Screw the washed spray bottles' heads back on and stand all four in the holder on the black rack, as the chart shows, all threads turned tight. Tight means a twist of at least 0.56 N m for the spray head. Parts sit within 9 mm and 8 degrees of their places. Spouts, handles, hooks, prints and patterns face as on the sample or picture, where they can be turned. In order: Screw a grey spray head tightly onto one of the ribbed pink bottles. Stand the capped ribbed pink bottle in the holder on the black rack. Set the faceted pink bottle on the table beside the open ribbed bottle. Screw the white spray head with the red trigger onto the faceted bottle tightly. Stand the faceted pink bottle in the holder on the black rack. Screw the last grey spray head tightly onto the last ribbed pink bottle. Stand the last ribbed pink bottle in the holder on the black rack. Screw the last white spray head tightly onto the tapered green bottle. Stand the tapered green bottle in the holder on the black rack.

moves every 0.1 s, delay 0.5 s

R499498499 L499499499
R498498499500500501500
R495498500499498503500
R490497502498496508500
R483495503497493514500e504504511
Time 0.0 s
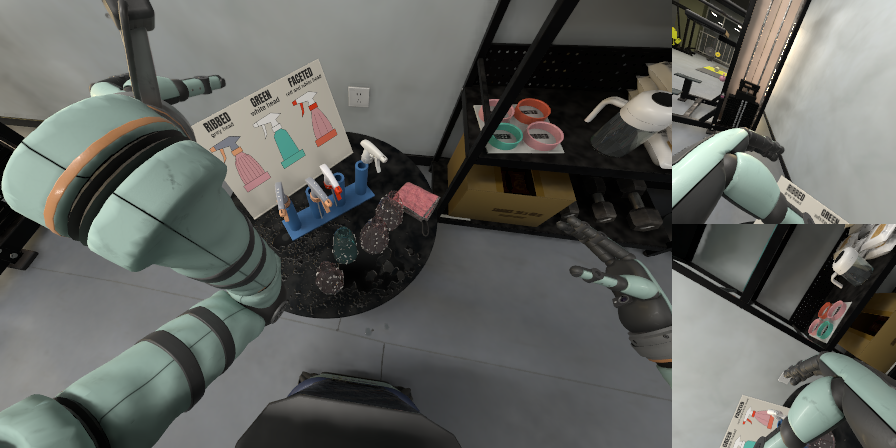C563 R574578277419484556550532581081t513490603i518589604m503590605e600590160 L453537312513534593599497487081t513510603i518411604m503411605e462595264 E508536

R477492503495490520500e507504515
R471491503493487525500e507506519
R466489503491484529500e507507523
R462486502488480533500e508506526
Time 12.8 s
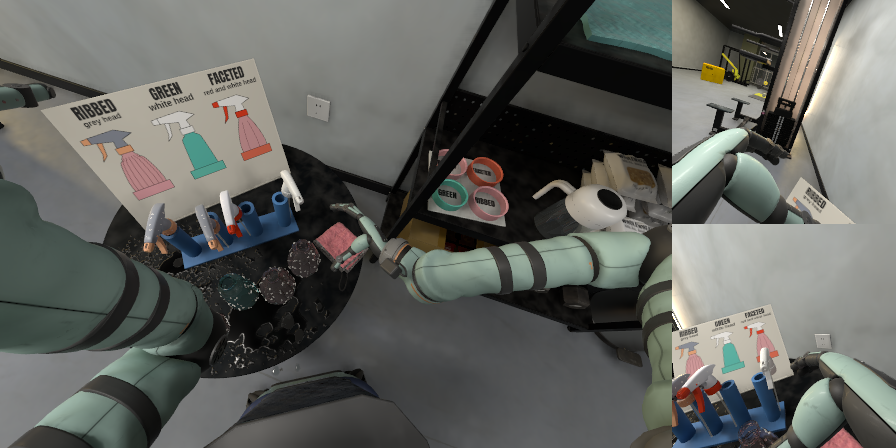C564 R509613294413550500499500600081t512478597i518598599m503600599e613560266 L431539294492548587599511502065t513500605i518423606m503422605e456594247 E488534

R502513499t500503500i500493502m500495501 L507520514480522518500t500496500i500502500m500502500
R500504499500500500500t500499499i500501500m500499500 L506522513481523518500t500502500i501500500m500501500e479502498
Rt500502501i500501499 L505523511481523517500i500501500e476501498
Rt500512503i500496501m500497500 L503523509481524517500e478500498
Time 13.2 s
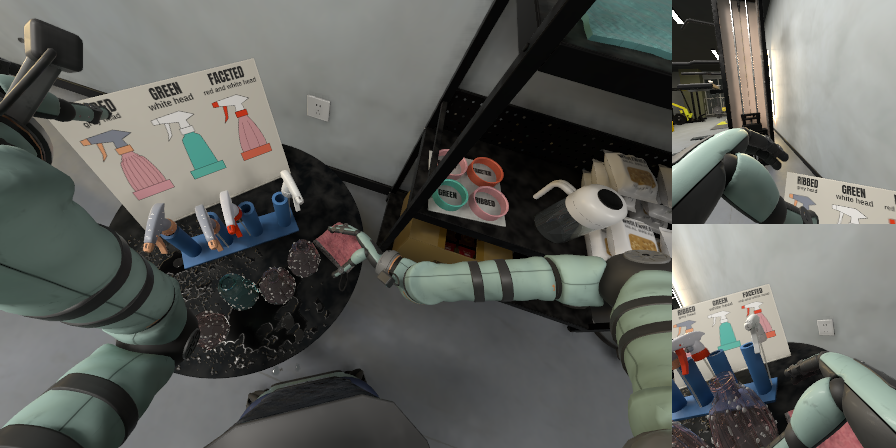C564 R512633293414550495494500600081t513484601i518590604m503591605e611572261 L436547303499572570587534465055t513494605i518427606m504427605e447595247 E488534

Rt501526505i500486503m500492501 L502523507482525517500
Rt501530502i500484502m500490500 L501523505483525516500
Rt500491498i500511497m500505499 L499523504483526516500
L498523502484526515500
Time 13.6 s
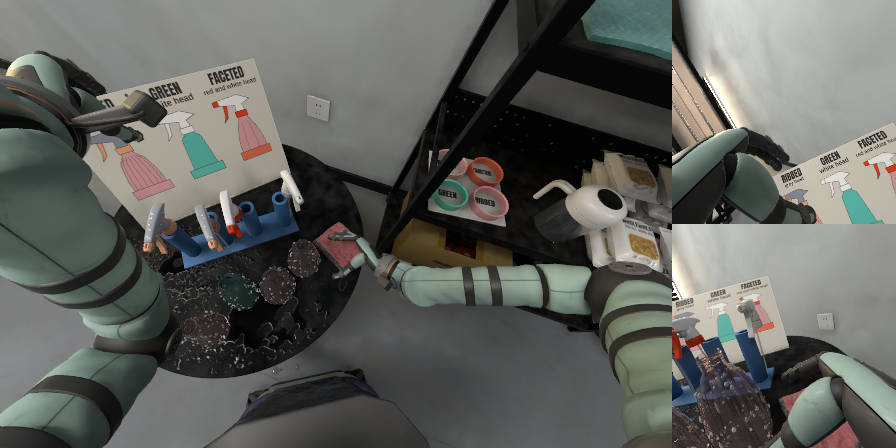C564 R512637293414550494494500600081t512487602i517585605m503588606e611575259 L440558309496589546559539429053t513493605i518428605m504428605e440595247 E488534

L497522500485527514500e475497496
L495522498485528513500
L494521497486528512500
L493520496486529511500
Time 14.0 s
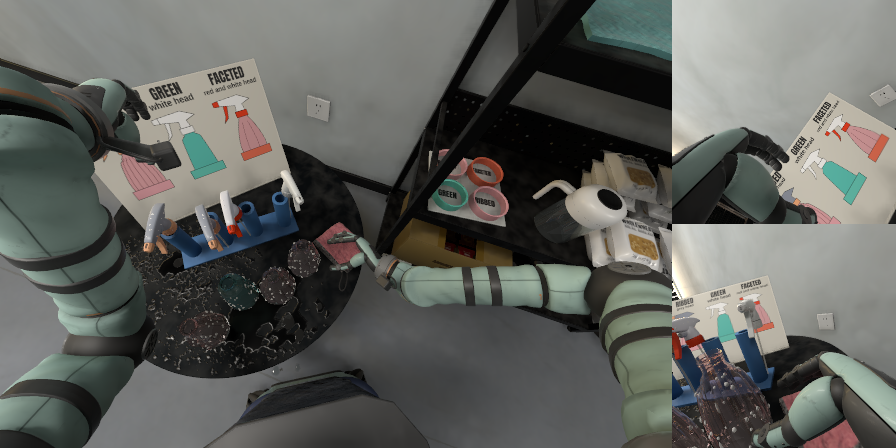C564 R512637293414550494494500600055t513510606i517574608m503581606e611575260 L440569311485596524517526405053t513494605i518428605m504428605e432595245 E488534

L492519494487530509500
L491518493488531508500
R500498499 L490516492490532506500
L489515492491532505500e480494493
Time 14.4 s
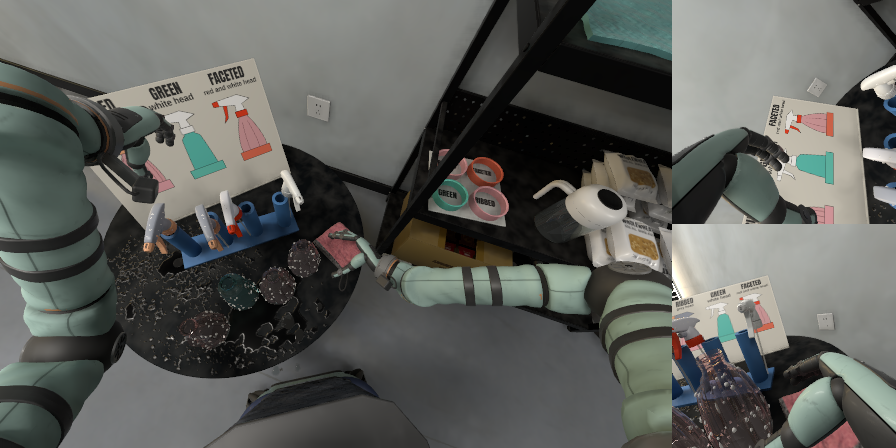C564 R512637293414550495494500600081t513490603i517589604m503589605e611575259 L438580310471595511472502404053t513494605i518428605m504428605e422594243 E488534

L488514491492532503500e480493493
L488512490493533501500e485495494
L488510489495534499500e482493493
L488508489496534498500
